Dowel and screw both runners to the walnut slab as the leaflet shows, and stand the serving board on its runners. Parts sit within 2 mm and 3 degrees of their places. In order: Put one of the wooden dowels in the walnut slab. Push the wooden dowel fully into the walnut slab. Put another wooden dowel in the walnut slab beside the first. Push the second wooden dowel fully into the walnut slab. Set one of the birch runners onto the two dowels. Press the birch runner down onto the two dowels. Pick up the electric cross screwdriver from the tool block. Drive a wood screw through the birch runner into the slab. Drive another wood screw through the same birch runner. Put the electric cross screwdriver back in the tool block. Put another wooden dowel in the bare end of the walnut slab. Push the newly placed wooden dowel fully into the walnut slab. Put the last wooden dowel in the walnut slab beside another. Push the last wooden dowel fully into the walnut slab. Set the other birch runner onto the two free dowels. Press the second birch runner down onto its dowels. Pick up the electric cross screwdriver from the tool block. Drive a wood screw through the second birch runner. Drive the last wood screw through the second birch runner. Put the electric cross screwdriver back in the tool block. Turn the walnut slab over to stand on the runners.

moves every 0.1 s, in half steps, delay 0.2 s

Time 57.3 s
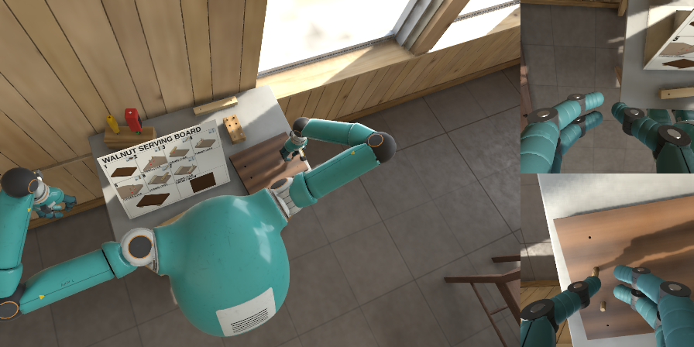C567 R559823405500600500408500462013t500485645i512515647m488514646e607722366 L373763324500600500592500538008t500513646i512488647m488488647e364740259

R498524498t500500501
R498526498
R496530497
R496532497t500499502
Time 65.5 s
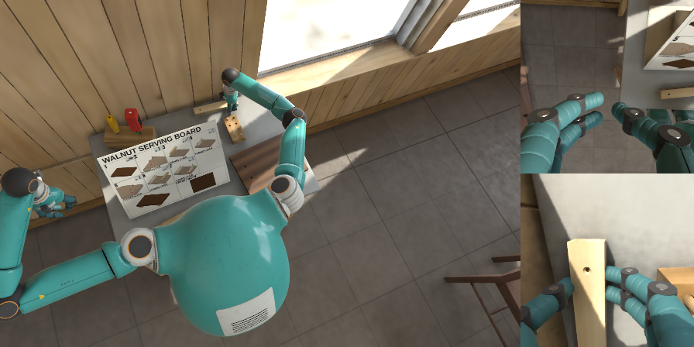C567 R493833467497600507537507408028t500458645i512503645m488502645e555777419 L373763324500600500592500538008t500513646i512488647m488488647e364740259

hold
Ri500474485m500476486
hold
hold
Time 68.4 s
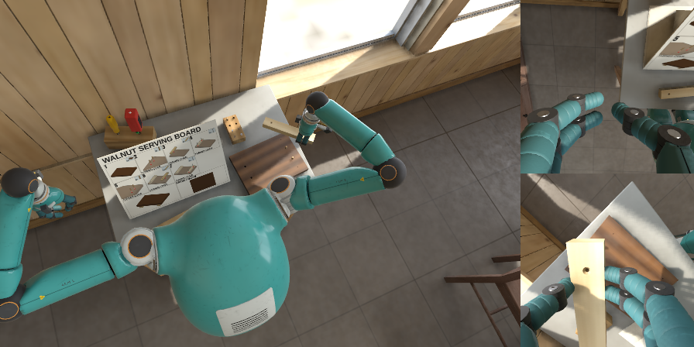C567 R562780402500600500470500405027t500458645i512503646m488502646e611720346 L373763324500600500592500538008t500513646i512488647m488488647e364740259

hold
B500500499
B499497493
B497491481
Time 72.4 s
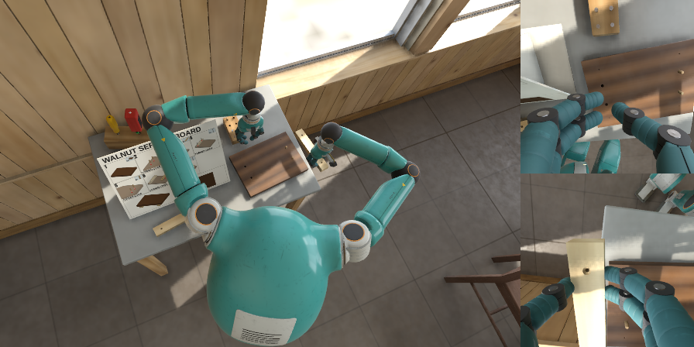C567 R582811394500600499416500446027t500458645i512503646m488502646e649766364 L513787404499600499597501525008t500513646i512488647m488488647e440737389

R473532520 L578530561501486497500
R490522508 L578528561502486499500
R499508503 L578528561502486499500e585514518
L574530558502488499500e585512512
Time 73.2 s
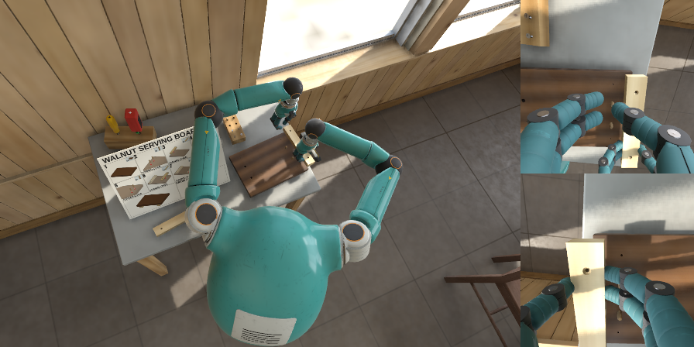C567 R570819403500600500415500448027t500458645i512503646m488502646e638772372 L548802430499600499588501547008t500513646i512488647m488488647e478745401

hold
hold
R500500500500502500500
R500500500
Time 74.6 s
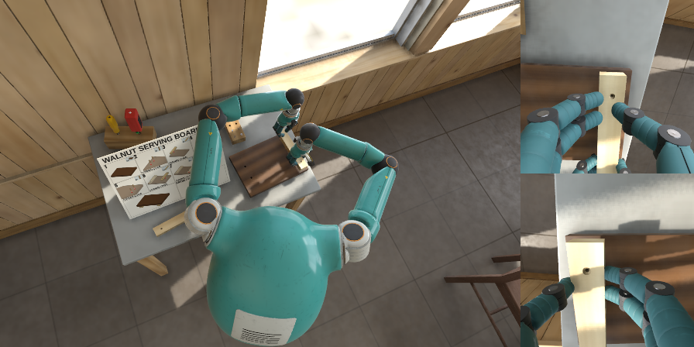C567 R563821399496600500414497449027t500458645i512503646m488502646e635774373 L551814428500600500588500548008t500513646i512488647m488488647e481752402

R500510500501500502500 L500522500
L500512500
R500502500
hold
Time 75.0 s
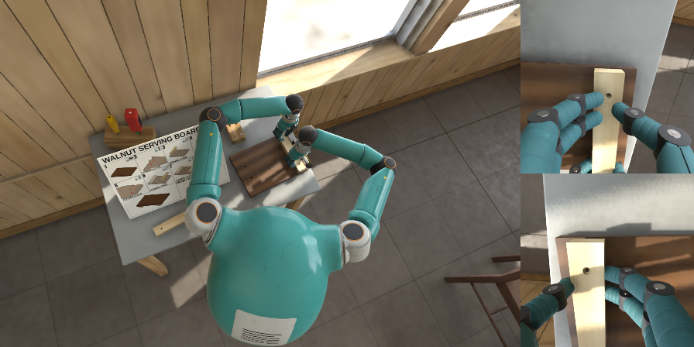C567 R562824398495600500414496449027t500458645i512503646m488502646e635776373 L552821427500600500588500548008t500513646i512488647m488488647e481755402

Ri500473483m500473482
hold
hold
R497504499 L500506500
R497508499499500503500 L500510500
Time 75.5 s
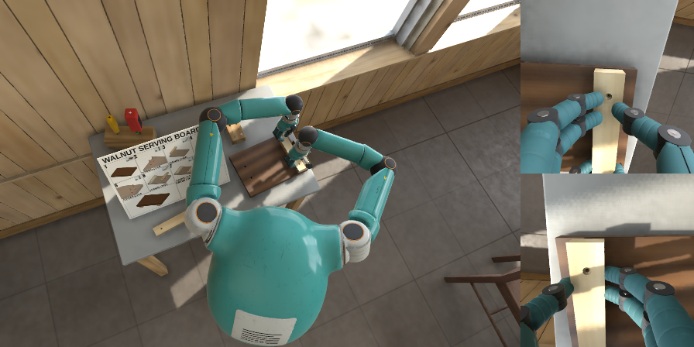C567 R562824398495600501414496449027t500458645i512503646m488502646e635776373 L552821427500600500588500548008t500513646i512488647m488488647e481755402

R497512499 L500512500
R497514499 L500512500
R497516499 L500514500
R498518501 L500518500
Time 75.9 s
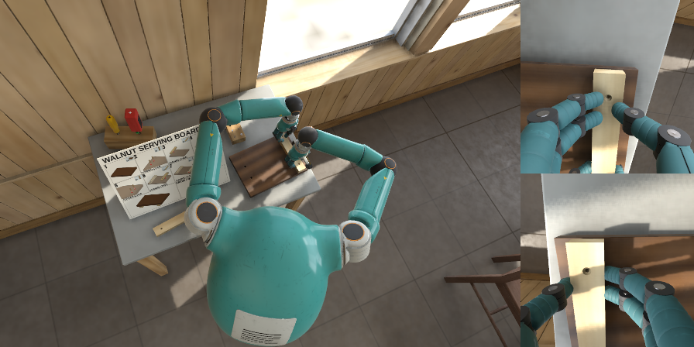C567 R562825398495600501414496449027t500458645i512503646m488502646e635777373 L552822426500600500588500548008t500513646i512488647m488488647e481756402

R500520500 L500520500
R500520500 L500522500
R500522500 L501524502
R500524500 L501528502
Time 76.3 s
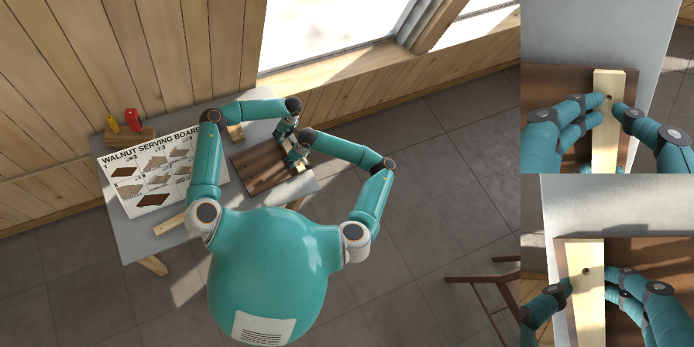C567 R562826398495600501414497449027t500458645i512502646m488501646e635777373 L552824426500600500587499548008t500513645i512488646m488488646e481757402

R500524500i500476486m500477486 L500530500
R500524500 L500532500
R500526500 L500532500t500498499i500501500m500501500
R500526500 L500534500t500495498i500504499m500504499
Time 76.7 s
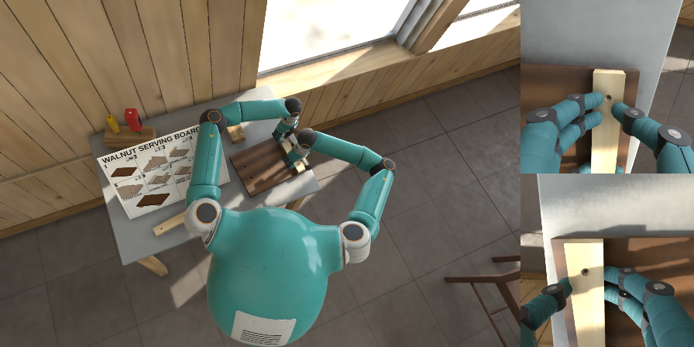C567 R561827398495600502414497449027t500457645i512502646m488501646e635778373 L552824426501600501587499548008t500513645i512488646m488488646e481757402

L500534500t500491497i500506498m500506498
R500526500 L500534500t500487495i500509497m500509497
L498532501t500488495i500509497m500509497
Lt500493497i500505499m500505499
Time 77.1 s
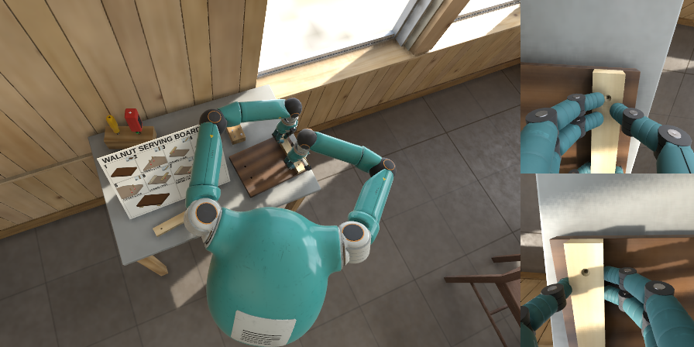C567 R561827398495600502414497449027t500457645i512502646m488501645e635778373 L552825426501600501588499548003t500510643i512490645m488490645e482758402

Lt500498500i500501501m500501501
Lt500500501i500499502m500499502
Lt500502502i500498502m500498502
L496530501t500504503i500497503m500497503
L496534501t500505503i500496503m500496503
L496538501t500506503i500495503m500495503
L496542501t500507504
Li500494504m500494504
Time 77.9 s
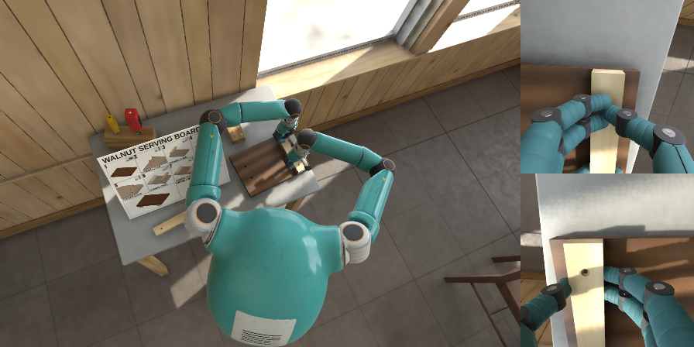C567 R561828398495600502414497449027t500457645i512502645m488501645e635778373 L552826426501600501588499548000t500503641i512495642m488496642e481758402

Li500495504m500495504
Lt500505503i500496503m500496503
hold
R500522500t500528494i500482490m500483490 L496536501
R500512500496500501500t500510499i500493497m500494497 L498520501498500501500t500507504i500494504m500494504
R500504500498500501500t500499500i500501500m500501500e502494499 L498502501500500500500t500510504i500492504m500492504
R500502500501500502500t500498500i500502500m500502500 L500492500t500512505i500490504m500490504
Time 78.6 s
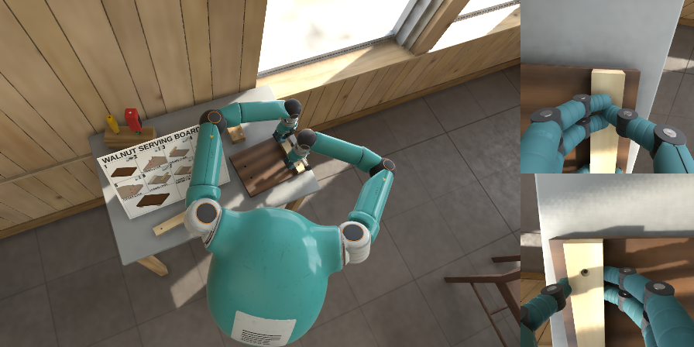C567 R561828398495600502414497449027t500456645i512502645m488501645e635778372 L552826426501600501588498548000t500503640i512496642m488496642e481759402

R503502501t500498500i500503500m500503500 L500488500t500510503i500490503m500490503
R505494502t500497500i500504500m500504500 L500480500m500493502
R505484502t500493500i500519500m500519500 L500474500i500497501m500497501
R503472503t500496501i500525500m500528500 L500474500i500499500
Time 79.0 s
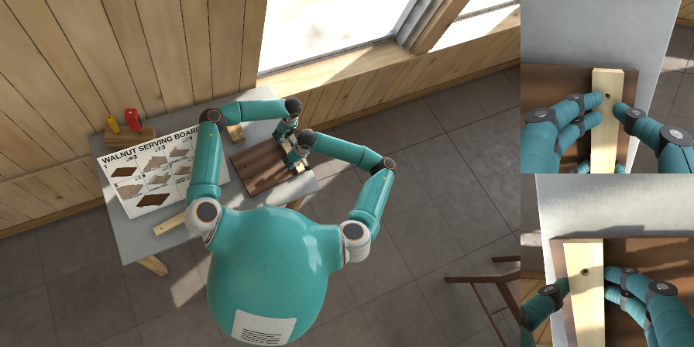C567 R562827398495600502414497449033t500453645i512505646m488504646e635777373 L552824426501600501588498548012t500515645i512486646m488486646e481757402

R500466500t500500501i500526500m500526500 L498476501m500501500
R500476500t500505501i500515501m500515501 L498486501i500501500
Rt500507500i500506500
Rt500507500
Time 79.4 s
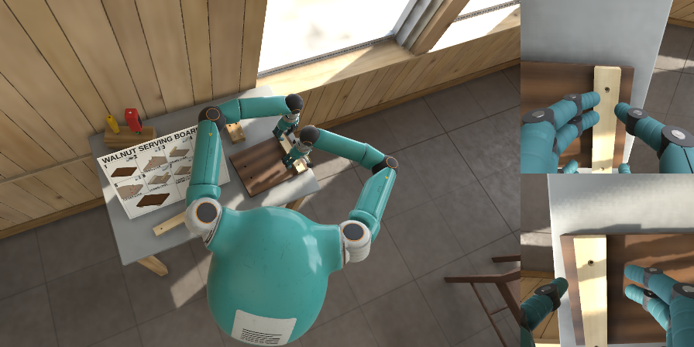C567 R562821398495600502414497449062t500450646i512529646m488529646e635774373 L552818427501600501588498548015t500516645i512484646m488485647e481754402

Rt500507500
Rt500507500
Rt500507500
R497502499t500507500
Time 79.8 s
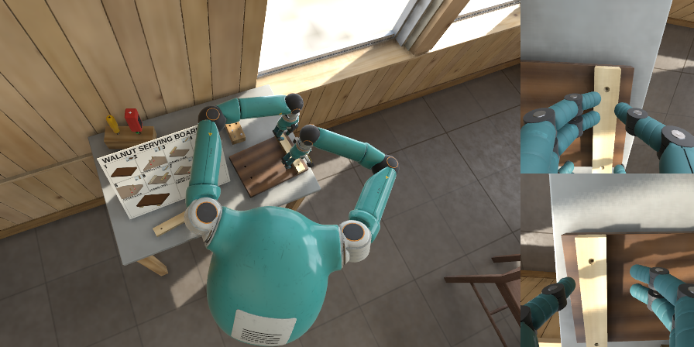C567 R562821398495600502414497449057t500458646i512532646m488532647e635774373 L552818427501600501588498548014t500516645i512485647m488485647e480754402

Rt500506500
hold
R500502500 L500502500
hold
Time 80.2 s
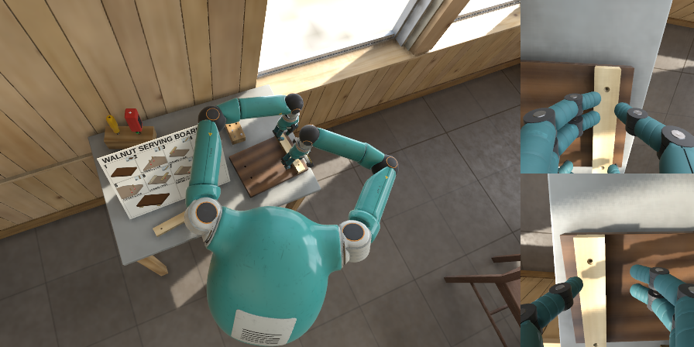C567 R562821398495600502414497449050t500465646i512532646m488533647e635774373 L552818427501600501588498548014t500516645i512485647m488485647e480754402

hold
R516494490t500509500i500492501m500491500 L480496509500496500500t500508500i500491500m500491500
R532484478t500512500i500489501m500488500 L459488517500490500500t500517500i500483500m500483500
R552474466499500498500t500513500i500488500m500488500 L437480527500486500500t500524500i500475500m500476500
R565468457t500511500i500488500m500488500 L423476534500484500500t500523500i500477500m500477500
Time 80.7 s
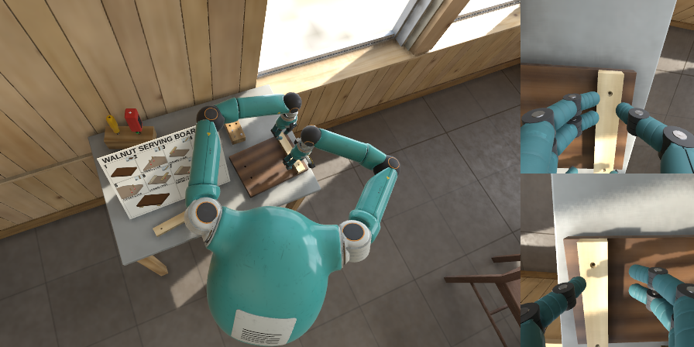C567 R564820397495600502414497449040t500471646i512529647m488529647e636774372 L549817428501600501586498550022t500520645i512482647m488481647e479754402

R572464452497500499500t500509497i500493498m500493498 L414474538500482500500i500484500
R576462451t500503500i500497500m500497500 L412472538498480501500
R576462451497500499500t500507497i500495498m500495498 L411472541498480501500
R575462449t500515494i500488496m500488496 L411472541500482500500e443480483
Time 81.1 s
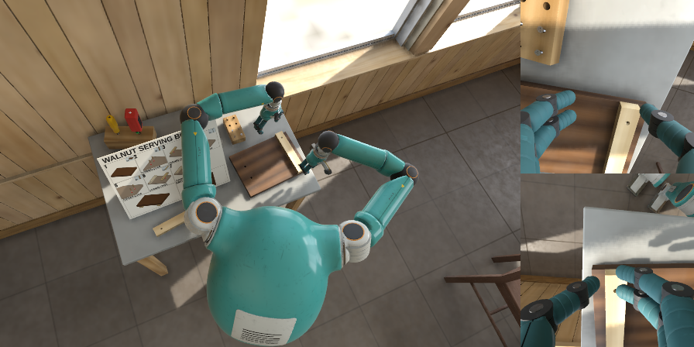C567 R577814389496600502414497449016t500483645i512517647m488517647e649769363 L534813434501600502580498560068t500544645i512458647m488459647e466751401

R575464449t500502500i500498500m500498500 L411472541500482500500
R576464451499500498500t500506498i500495498m500495498 L411470541500480500500
R576464451497500497500t500490505i500505503m500505503 L410474539498480501500
R576462451t500492503i500504502m500504502 L410472539498480501500
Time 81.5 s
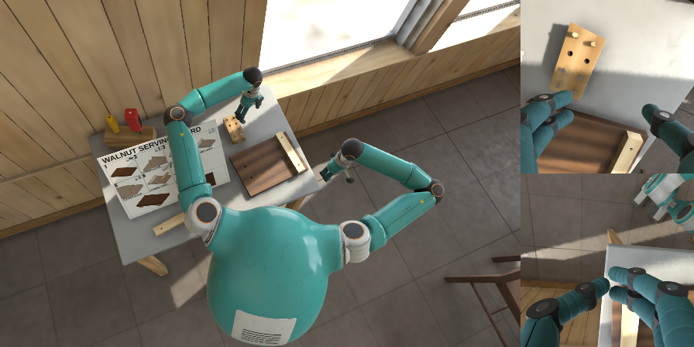C567 R594805377496600502414498449000t500494641i512509644m488509644e663759346 L514806443502600501571498571073t500546645i512455647m488456647e454747397

R576462451 L409470535500480500500
R576462451499500498500 L408470527501480502500
R578462450t500499500 L404468518501480502500
R578462450499502498500e470414360 L403468510500480500500
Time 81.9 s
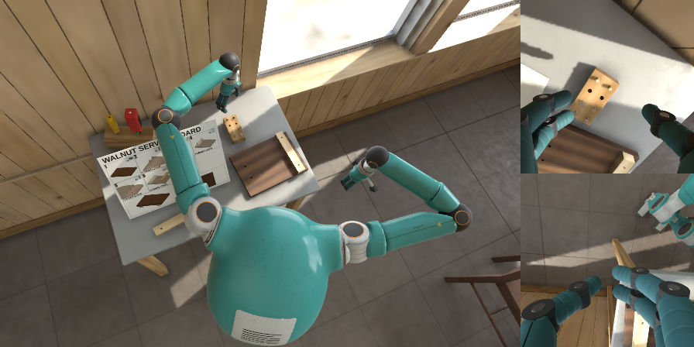C567 R613796365498600501414498449012t500485645i512514646m488514646e672746321 L491799452502600501557499582073t500546645i512455647m488456647e445745394

R577460449e456432373 L404468499500480500500
R578460450499500498500 L404470488498478501500
R574464452 L407470478498478501500
R566468455 L408472470501480502500e447480453
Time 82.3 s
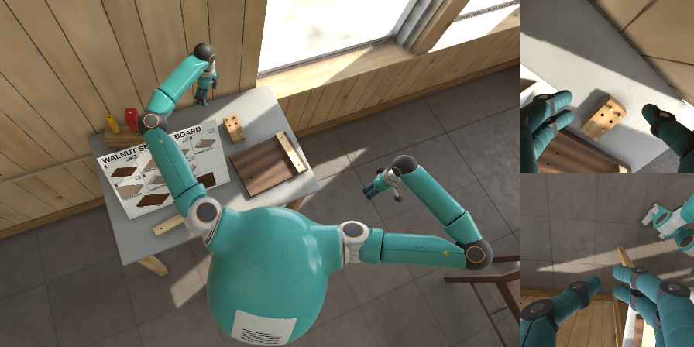C567 R628789356499600501414499449012t500484645i512514646m488514646e666728290 L473793453501600501545499589073t500546645i512455647m488456647e436743388

R552474466 L410472464501482502500
R536484476499500496500e490506472 L411470460500480500500
R517492489 L412472457498480501500
R506498498 L412472457498482501500
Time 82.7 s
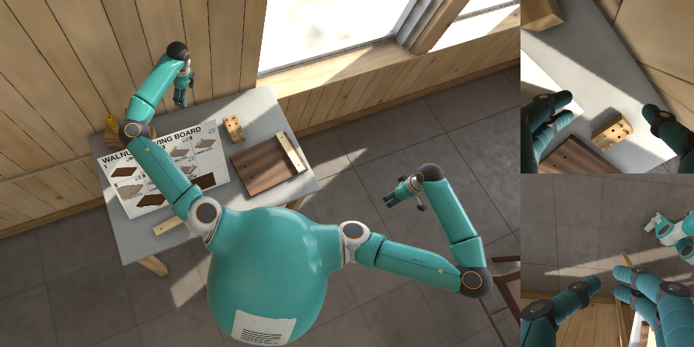C567 R643781346499600501414500449012t500484645i512514646m488514646e657722272 L450785446501600501529499596074t500546645i512455647m488456647e424739378

L412472457498482501500
L411470456500480500500
L411470456500480500500
L414472457498480501500
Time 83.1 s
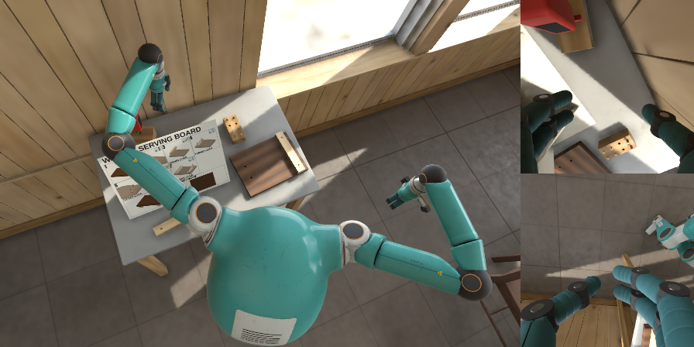C567 R644780345500600500414500449012t500484645i512514646m488514646e657723271 L433780437501600500517499599074t500546645i512455647m488456647e414738366

L415476459498480501500
L420482461498482501500
L440504471499488503500
L461528480501492502500
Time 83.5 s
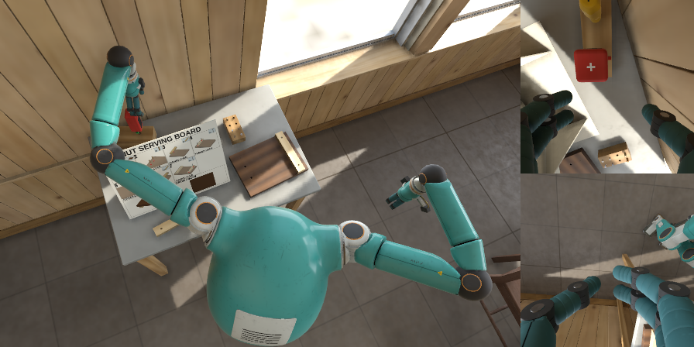C567 R644780345500600500414500449012t500484645i512514646m488514646e657723271 L411773426501600500499500600074t500546645i512455647m488456647e408737356

L479540490
L495536498
L501522502
L500508500
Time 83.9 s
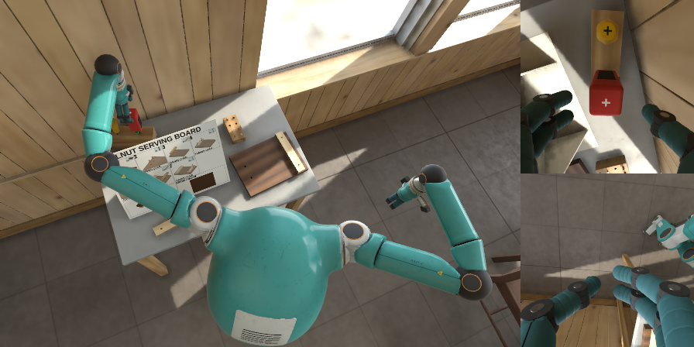C567 R644780345501600500414500449012t500484645i512514646m488514646e657723271 L404779423500600500494500600074t500546645i512455647m488456647e406738350

hold
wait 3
R501498502
L501498502
hold
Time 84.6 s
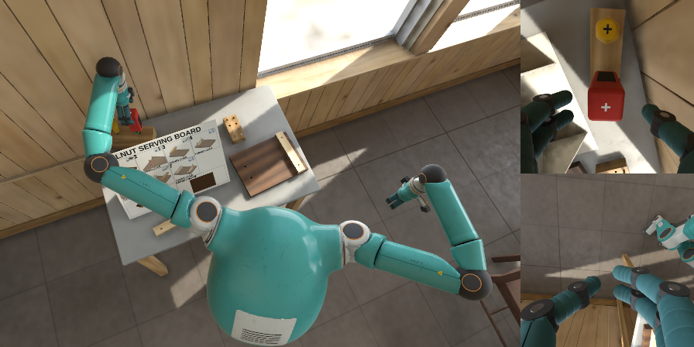C567 R644780345501600500414500449012t500484645i512514647m488514646e657723271 L404780423500600500494500600074t500546645i512455647m488456647e405738349

hold
hold
L501520497498498501500t500495500i500505500m500505500
L503542497496498501500
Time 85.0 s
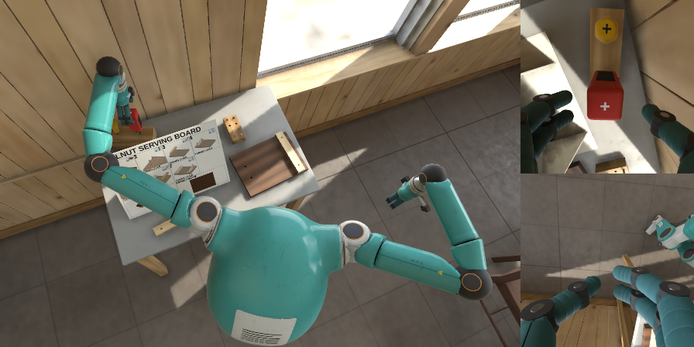C567 R644780345500600500414500449012t500484645i512514647m488514646e657723271 L404780423500600500494500600074t500546645i512455647m488456647e405738350

L501558497496498501500t500495500
L499568498t500495500i500505500m500504500
L499568498t500492499i500506499m500506499
L501560497t500497500i500503500m500503500
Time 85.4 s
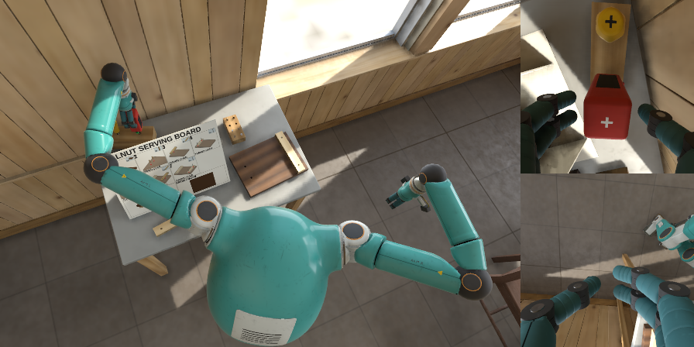C567 R644780345500600500414500449012t500484645i512514646m488514646e657723271 L404790422499600498493502600064t500541645i512460647m488460647e405739349

L499544498t500491499i500507499m500507499
L500530500t500502500i500499500m500499500
L500524500
L500522500t500505501
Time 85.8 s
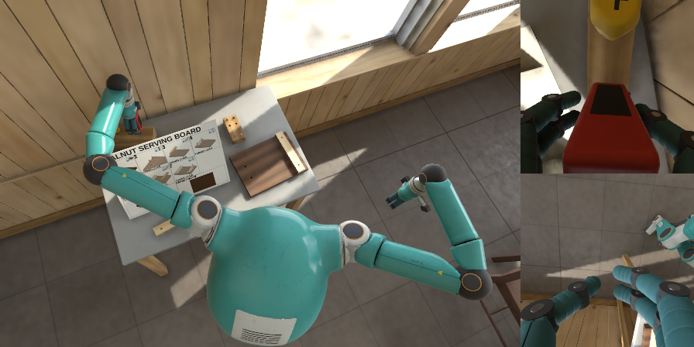C567 R644780345501600500414500449012t500484645i512514646m488514646e657723271 L404802422499600498493502600051t500534645i512466646m488466646e404740348

L500514500
hold
hold
Lt500496500i500504500m500504500
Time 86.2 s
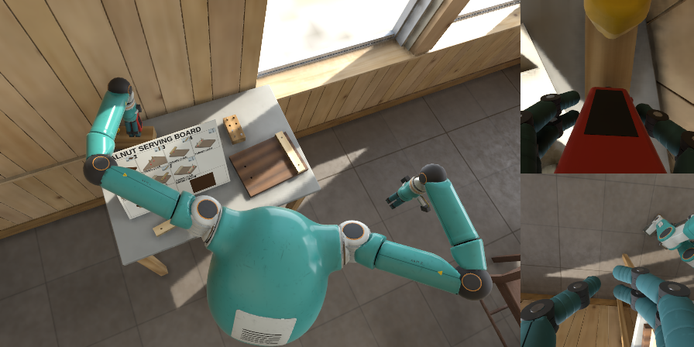C567 R644780345501600500414500449012t500484645i512514646m488514646e657723271 L404805422499600498493502600058t500538646i512463646m488463646e404741348

Lt500495500i500505500m500505500
Lt500495500
Lt500495500i500505500m500505500
Lt500495500i500505500m500505500
Lt500494500i500505500m500505500
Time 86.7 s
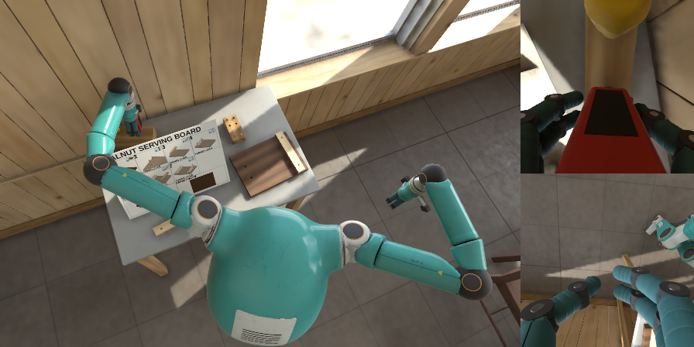C567 R644780345501600500414500449012t500484645i512514646m488514646e657723271 L404805422499600498493502600050t500534646i512467646m488467646e404741348

Lt500494500i500505500m500505500
Lt500498500i500505500m500505500
Lt500500499i500505500m500499500
Lt500486496i500508498m500508498
